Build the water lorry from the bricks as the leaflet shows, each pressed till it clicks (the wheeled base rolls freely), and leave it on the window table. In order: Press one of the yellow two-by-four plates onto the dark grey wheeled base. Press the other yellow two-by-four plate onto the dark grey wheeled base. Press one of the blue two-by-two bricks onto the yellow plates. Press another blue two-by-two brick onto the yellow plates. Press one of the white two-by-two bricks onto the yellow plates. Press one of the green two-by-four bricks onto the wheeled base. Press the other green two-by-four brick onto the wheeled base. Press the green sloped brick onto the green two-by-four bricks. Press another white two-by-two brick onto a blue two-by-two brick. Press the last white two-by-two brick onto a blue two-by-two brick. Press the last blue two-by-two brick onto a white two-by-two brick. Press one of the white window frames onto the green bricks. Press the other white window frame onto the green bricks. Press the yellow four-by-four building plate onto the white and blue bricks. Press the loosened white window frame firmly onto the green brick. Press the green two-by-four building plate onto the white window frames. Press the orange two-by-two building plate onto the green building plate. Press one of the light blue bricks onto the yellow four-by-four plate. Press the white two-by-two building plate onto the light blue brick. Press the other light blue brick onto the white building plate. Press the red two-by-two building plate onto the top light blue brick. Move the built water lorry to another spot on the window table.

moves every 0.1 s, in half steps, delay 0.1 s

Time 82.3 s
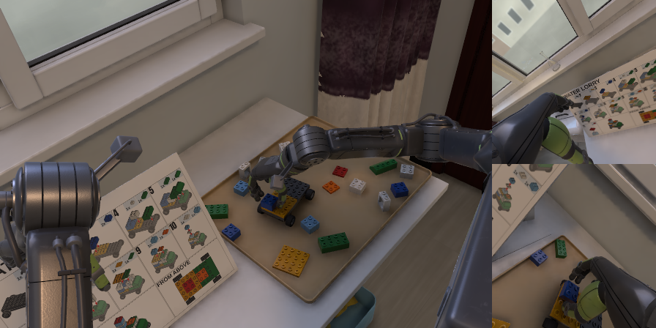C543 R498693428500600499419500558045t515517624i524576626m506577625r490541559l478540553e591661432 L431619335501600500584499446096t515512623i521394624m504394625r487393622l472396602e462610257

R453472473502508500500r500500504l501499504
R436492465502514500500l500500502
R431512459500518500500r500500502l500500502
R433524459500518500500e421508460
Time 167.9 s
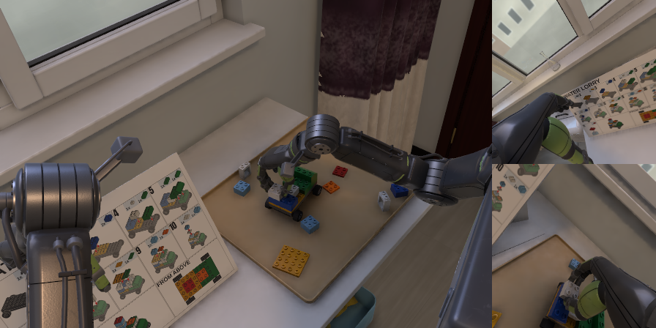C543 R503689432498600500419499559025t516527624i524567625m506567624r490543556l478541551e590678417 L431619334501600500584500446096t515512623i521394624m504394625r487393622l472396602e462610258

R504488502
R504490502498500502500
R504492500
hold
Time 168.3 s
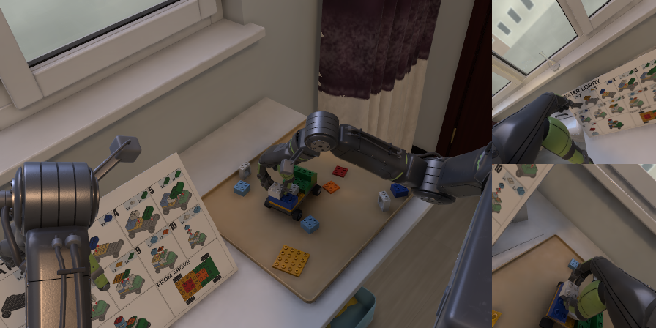C543 R503688432498600498419500559025t515527624i524567625m506567625r490543556l478541551e589678417 L431619335501600500584499446096t515512623i521394624m504394625r487393622l472396602e462610258

hold
hold
hold
Rt502535486
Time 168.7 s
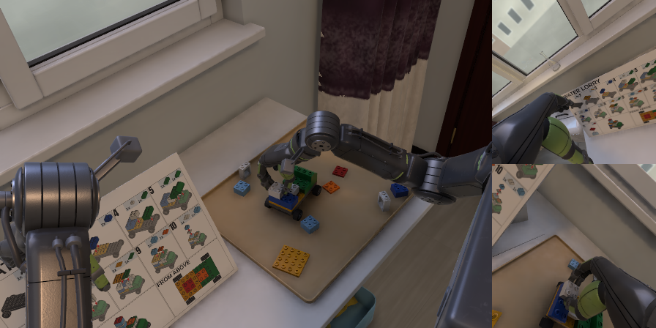C543 R503687432498600498419500559025t515527624i524567625m506567625r490543556l478541551e590678417 L431619335501600500584499446096t515512623i521394624m504394625r487393622l472396602e462610257

R502498498t501518495i499491498m500492498
Rt501500500i500499500m500499500
Rt500498500i500502500m500502500
Rt500496500i500504500m500504500
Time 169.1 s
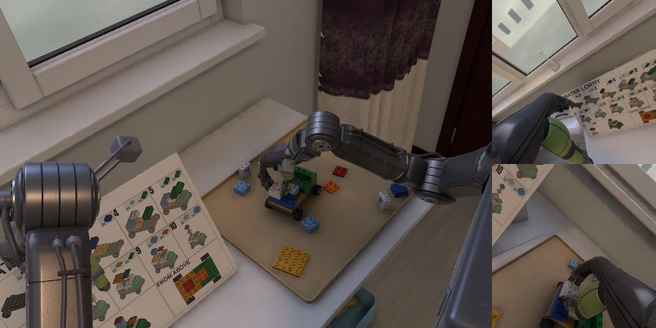C543 R503688432498600499419499559028t515525624i524568626m506568625r490543556l478541551e590678417 L431619335501600500584499446096t515512623i521394624m504394625r487393622l472396602e462610257

Rt500490500i500510500m500510500r500499502l500499501
Ri500510500m500510500r500500504l501497503
Rt500494500i500505500m500505500r500499504l501498505
Rt500499500r500497504
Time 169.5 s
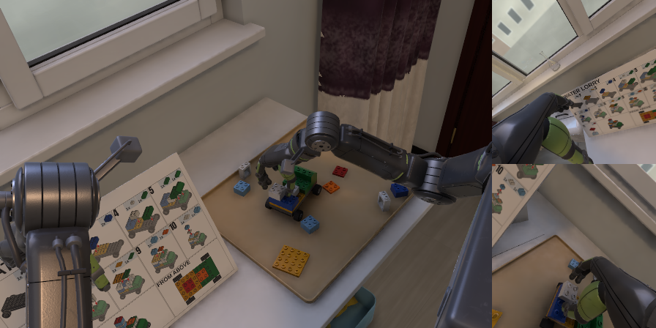C543 R503687432498600499419499559047t515516624i524577626m506578625r490543558l478539553e589678417 L431619335501600500584499446096t515512623i521394624m504394625r487393622l472396602e462610257

Rt500501500r500497504
Rr500500503l500501503
Rr500501504l500500504
Rm501499500r500500502
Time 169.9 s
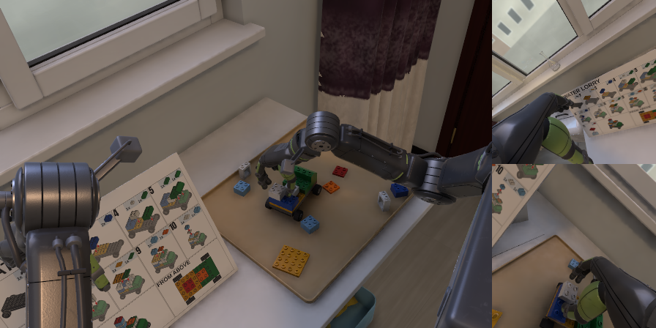C543 R503687432498600499419499559046t515516624i524577626m506578625r490541563l478539557e589678417 L431619335501600500584499446096t515512623i521394624m504394625r487393622l472396602e462610257

R502490500r500500502
R504476502r500499501
R523468506
R556468514500498500500
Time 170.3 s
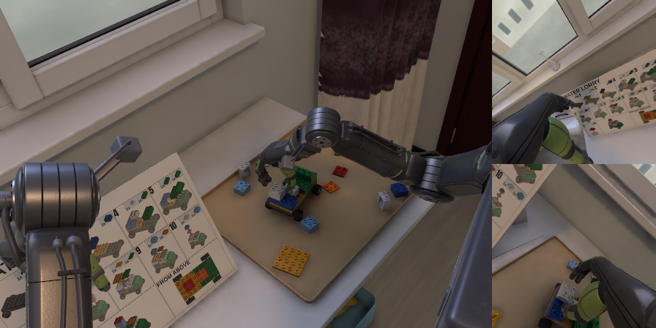C543 R503684432498600499419499559045t515516624i524577626m507577625r490540566l478539560e589677418 L431619335501600500584499446096t515512623i521394624m504394625r487393622l472396602e462610257

R581480521500494500500
R593494526500492500500
R597506525500492500500
R597512525500490500500
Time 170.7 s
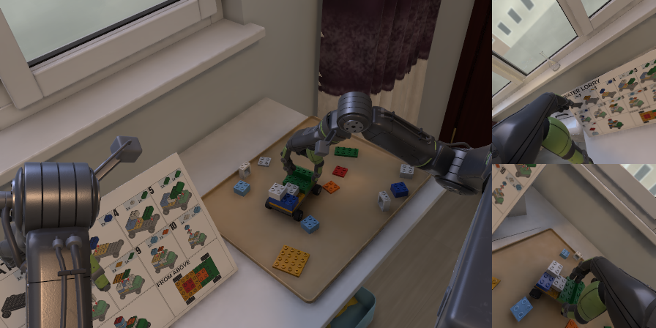C543 R521681437498600499417499556045t515516624i524577626m507577625r490540566l478539560e603675421 L431618335501600500584499446096t515512623i521394624m504394625r487393622l472396602e462610257

R595514526500490498500
R595516526502490498500
R595516524502488498500
R593516524500488498500
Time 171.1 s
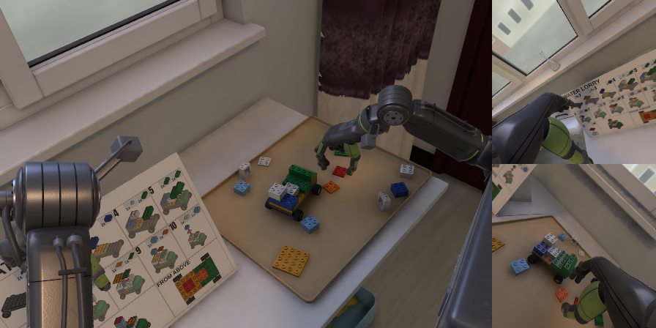C543 R542685443499600500413499549045t515516624i524577626m507577625r490540566l478539560e627672417 L431619335501600500584499446096t515512623i521394624m504394625r487393622l472396602e462610257

R593516524500488500500e567498446
R595516526500490500500
R595516526502490498500
R595518524502490498500
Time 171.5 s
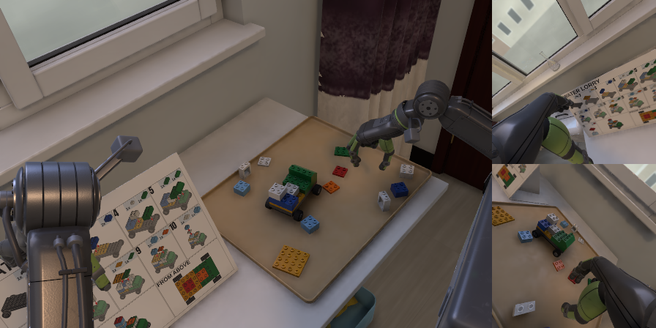C543 R563689449499600500409499541045t515516624i524577626m507577625r490540566l478539560e643670406 L431619335501600500584499446096t515512623i521394624m504394625r487393622l472396602e462610258

R593520522500490498500
R587520523500492498500
R572518518502494498500
R547518511
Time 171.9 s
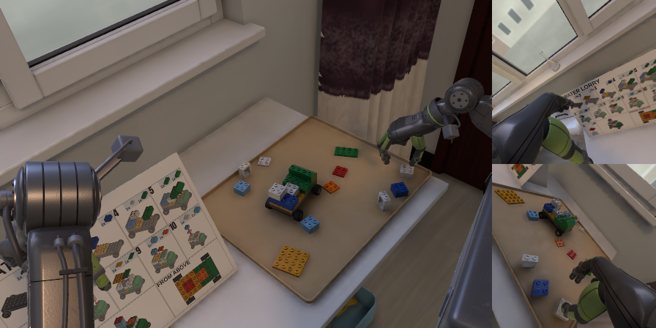C543 R583693454500600500406500535045t515516624i524577626m507577625r490540566l478539560e652669395 L431618335501600500584499446096t515512623i521394624m504394625r487393622l472396602e462610258

R523514506
R508506501500500500500
hold
hold
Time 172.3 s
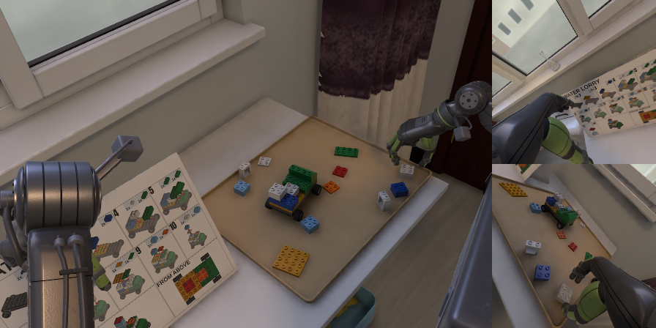C543 R587696455500600500406500534045t515516624i524577626m507577625r490540566l478539560e654669392 L431618335501600500584500446096t515512623i521394624m504394625r487393622l472396602e462610258

hold
hold
R498498500
R496498500
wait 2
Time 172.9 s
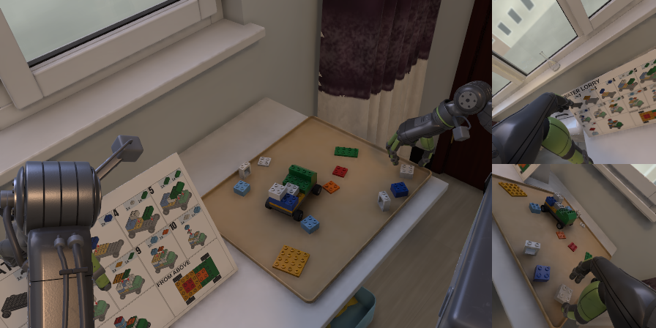C543 R587696455500600500406500534045t515516624i524577626m507577625r490540566l478539560e653669392 L431618335501600500584500446096t515512623i521394624m504394625r487393622l472396602e462610258

hold
R502506498
R502514498
R502524498
R500530500
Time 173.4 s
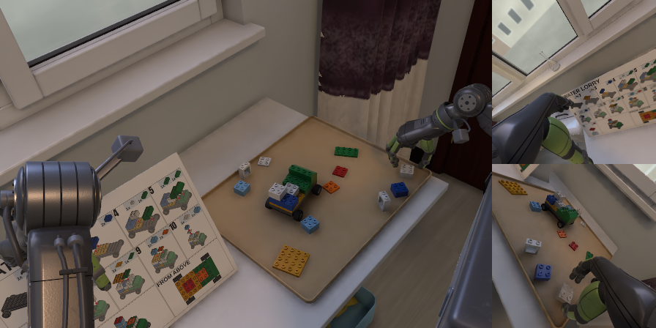C543 R587698455500600501406500534045t515516624i524577626m507577625r490540566l478539560e653670391 L431618335501600500584500446096t515512623i521394624m504394625r487393622l472396602e462610258

R500526500
R500516498
R500506498
hold
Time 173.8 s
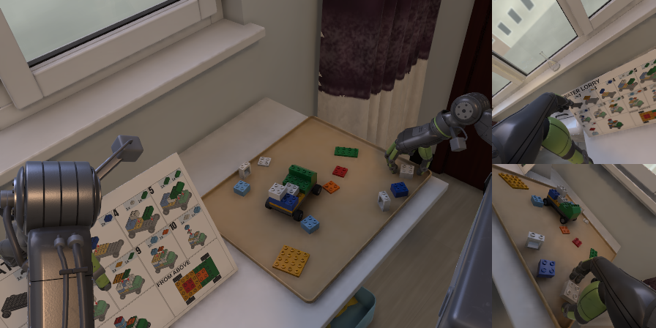C543 R587704455500600500406500534045t515516624i524577626m507577625r490540566l478539560e653671390 L431618335501600500584500446096t515512623i521394624m504394625r487393622l472396602e462610258

hold
Rt500505500i500494500m500495500
hold
Rt500505500i500494500m500495500
Rt500504500i500494500m500495500
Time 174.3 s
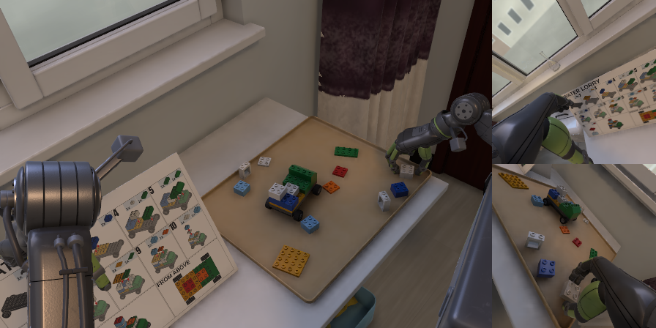C543 R587704455500600500406500534037t515520624i524572626m507572625r490540566l478539560e652671390 L431618335501600500584500446096t515512623i521394624m504394625r487393622l472396602e462610258

Rt500504500i500494500m500495500
Rt500504500i500494500m500495500
Rt500501500m500495500
Ri500498500m500499500
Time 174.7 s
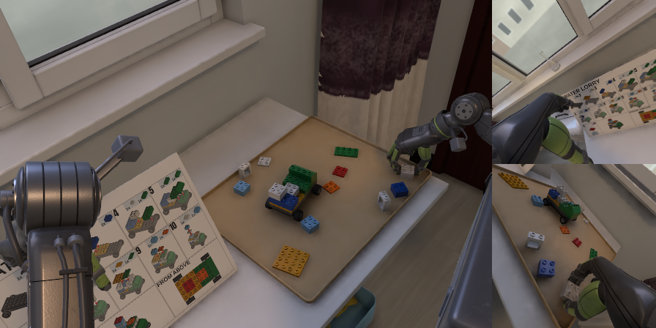C543 R587704455500600500406500534029t515523625i524566626m507567626r490540566l478539560e653671390 L431618335501600500584500446096t515512623i521394624m504394625r487393622l472396602e462610258

Rt501515497i499492498m499494498r500500499l501500499
Rt503529491i498486496m499489495r500500497l501500497
Rt504538485i497482493m499484492
Ri497481493r500500497
Rt504536485i497479492m499482492r500500497l501500497
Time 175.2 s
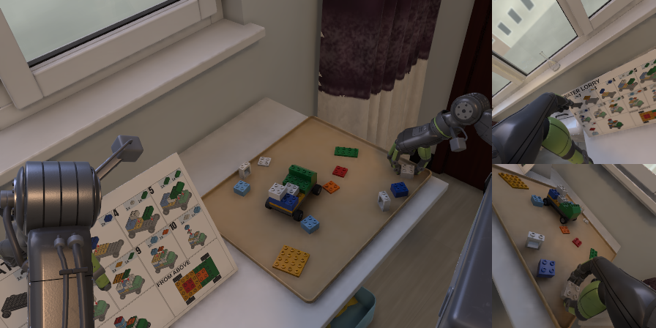C543 R587704455500600500406500534026t515525624i523565626m506566625r490540563l479539557e653671390 L431618335501600500584500446096t515512623i521394624m504394625r487393622l472396602e462610258

R500492498t504536486
R500484498r500500497
R494476497r500501497l500500498
R481472492500496500500
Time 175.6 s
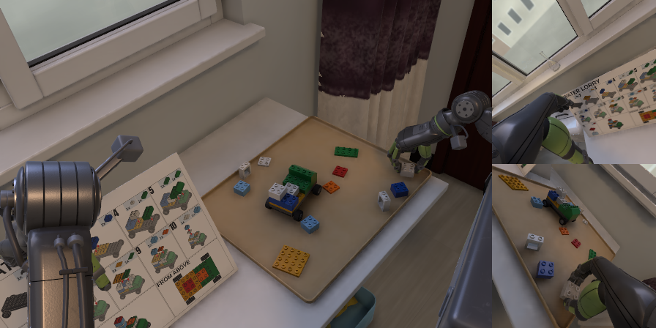C543 R587701455500600501406500534025t515525624i523565626m506566625r490540560l479539554e653671390 L431618335501600500584500446096t515512623i521394624m504394625r487393622l472396602e462610258

R456470483500486500500
R433472473500476500500t504536485r500501498l500501498
R424478470500470500500
R422482470498464500500
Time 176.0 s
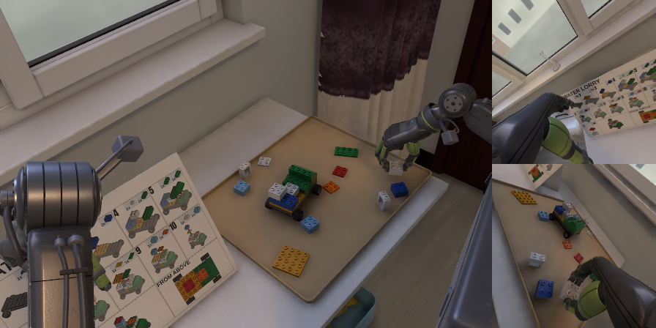C543 R576696451500600501402500521025t515525624i523565626m506566625r490541558l479540552e651669396 L431618335501600500584500446096t515512623i521394624m504394625r487393622l472396602e462610258

R422482470498460500500r499501499l500501499
R426484472500460502500
R428486470500458502500
R428488470500458502500r500502499l500501500
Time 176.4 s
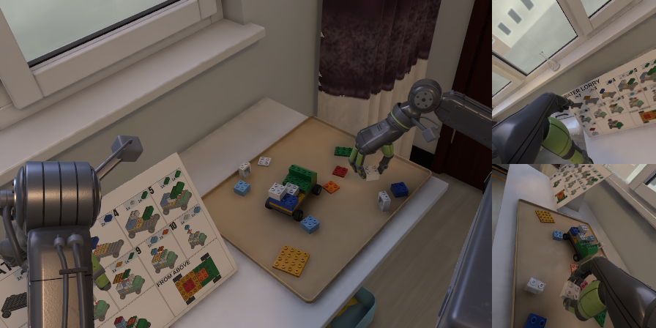C543 R559693445500600500400500491025t515525624i523565626m506566625r490542556l478541551e645665410 L431619335501600500584499446096t515512623i521394624m504394625r487393622l472396602e462610258

R430486471500458502500e444486557
R431486473500456502500e433492552
R428486472500456500500e423496547
R428486472500458500500
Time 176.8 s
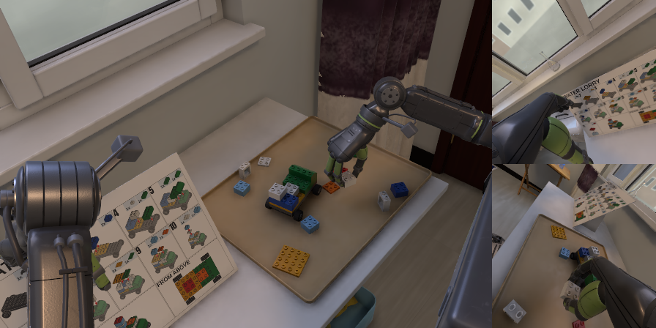C543 R543690439501600500409501458025t515525624i523565626m506566625r490543556l478542551e632662423 L431618335501600500584499446096t515512623i521394624m504394625r487393622l472396602e462610258

R428486470498458502500
R426486468498460502500
R424486468500462502500
R422486468500466502500
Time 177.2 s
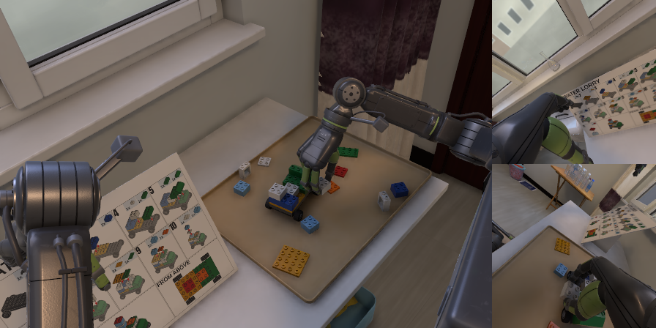C543 R527688432501600500426500432025t515525624i523565626m506566625r490543556l478542551e612663430 L431619335501600500584499446096t515512623i521394624m504394625r487393622l472396602e462610257

R430490471500472502500
R441494476500478502500t503536485m500483493
R462498482500488502500
R481502490500496500500
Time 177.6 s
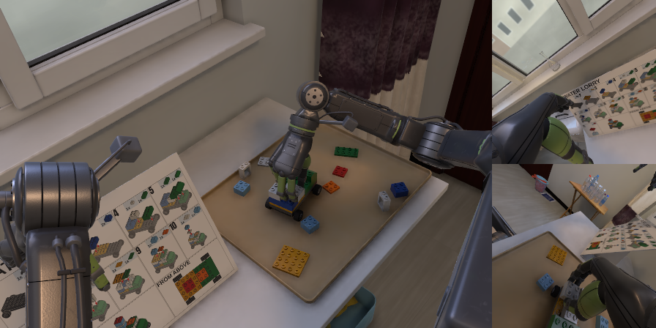C543 R512687427500600500441500419025t515525624i523565626m507566625r490543556l478542551e592664431 L431619335501600500584499446096t515512623i521394624m504394625r487393622l472396602e462610257

hold
hold
R502498500
hold
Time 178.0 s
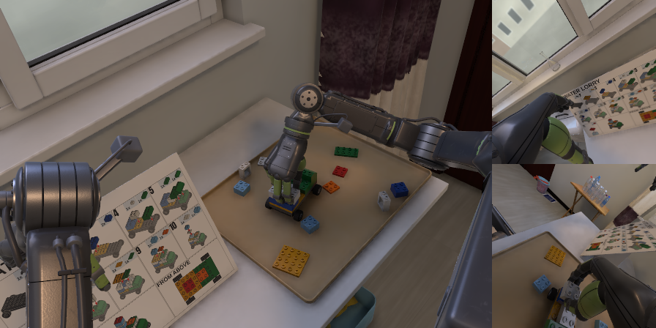C543 R510687426500600500442500419025t514525624i524565626m507566625r490543556l478542551e589664430 L431619335501600500584499446096t515512623i521394624m504394625r487393622l472396602e462610257

hold
hold
hold
R504498500
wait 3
R498500502502504500500
R495500507502510500500
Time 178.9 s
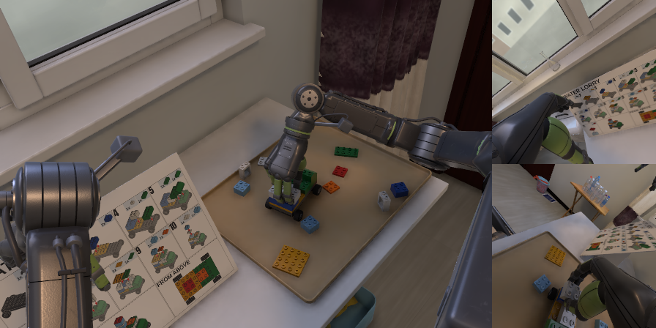C543 R511687426500600500442500419025t514525624i524565626m507566625r490543556l478542551e589664430 L431619335501600500584499446096t515512623i521394624m504394625r487393622l472396602e462610257

R496500504
Rt505536485m498482492
R500502498
R500504498
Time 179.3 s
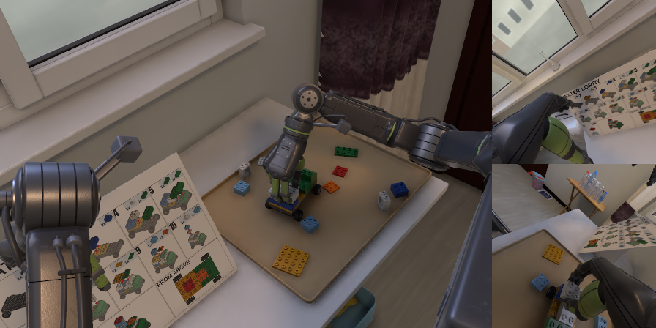C543 R510688427501600501438501421025t514525624i524565626m507566625r490543556l478542551e589664430 L431619335501600500584499446096t515512623i521394624m504394625r487393622l472396602e462610257

R500504500
R500502500
R502502498500496500500
R502502498500494500500
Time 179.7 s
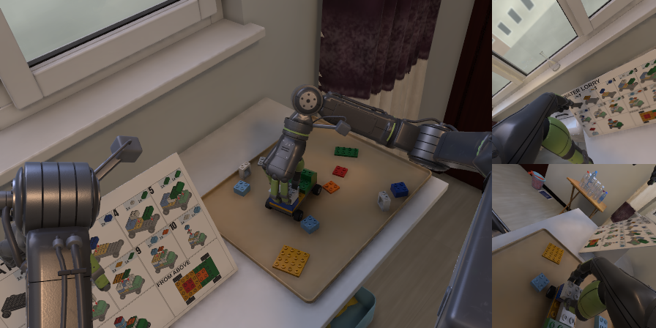C543 R509689427501600500438501421025t514525624i524565626m507566625r490543556l478542551e589664430 L431619335501600500584499446096t515512623i521394624m504394625r487393622l472396602e462610257

R502500500500504500500
R500502502500512500500
R500510500502506498500
R502518498504496498500
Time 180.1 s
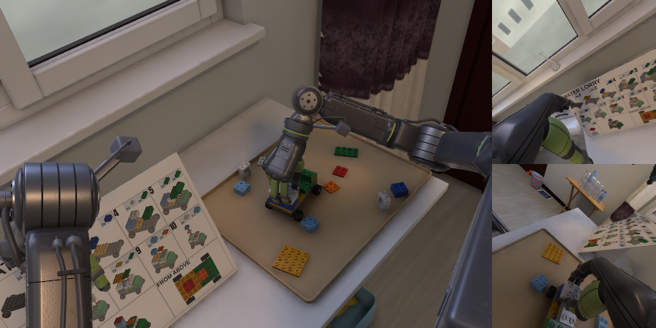C543 R509689427500600500437501423025t514525624i524565626m507566625r490543556l478542551e589664430 L431619335501600500584499446096t515512623i521394624m504394625r487393622l472396602e462610257

R502526498506496495500
R502528500
R502528502498500496500
R504528504492500497500
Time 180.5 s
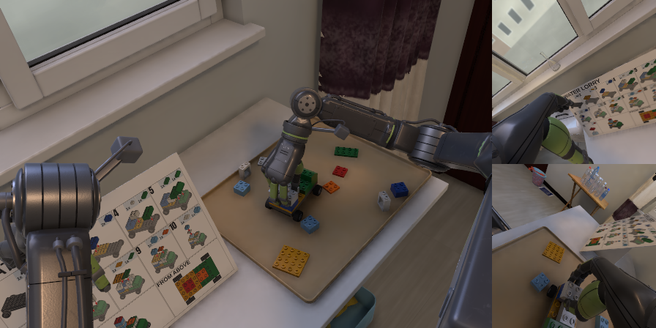C543 R509690426502600503438504422025t514524624i523564625m506565624r490543556l478542551e588664430 L431618334501600501584500446096t515512623i521394624m504394625r487393622l472396602e462610257

R506528503496500502500
R506528501505500506500
R506516501502500502500
R504502504496498496500
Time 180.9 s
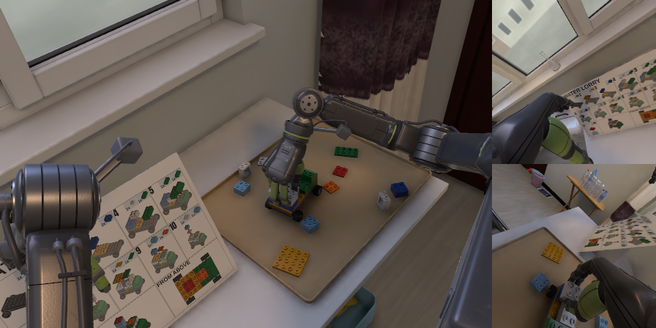C543 R509690426499600503438501422025t514524624i523564625m506565624r490543556l478542551e590665429 L431618334501600501584500446096t515512623i521394624m504394625r487393622l472396602e462610257

R502500504
R502502500498500498500
hold
hold
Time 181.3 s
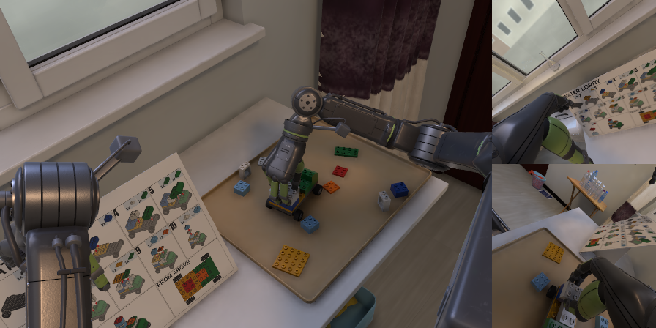C543 R509690427501600501438501421025t515524624i523564625m506565624r490543556l478542551e589664430 L431619335501600500584499446096t515512623i521394624m504394625r487393622l472396602e462610258

hold
hold
hold
R502500500t503529491i498485495m499487495
